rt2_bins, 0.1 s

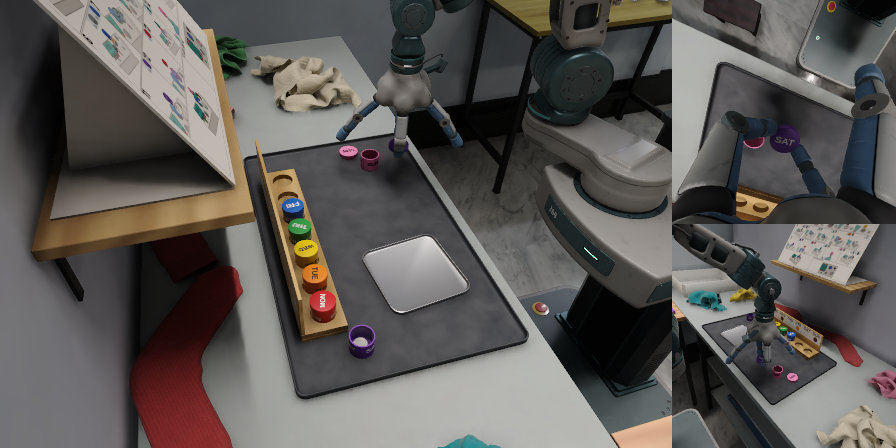R 393 -243 84, 1 0 -100, 39 92 0, 32, tips 0 -24 156, 114 0 146, 0 26 157, -115 0 145. Base. Camera 746 526 650, -20 -70 -69, -96 28 -1

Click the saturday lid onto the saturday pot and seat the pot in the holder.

0 131 133 140 128 128 133 228 128 128 128 126 128 129 128 128 128 130 128 129 128 128 128
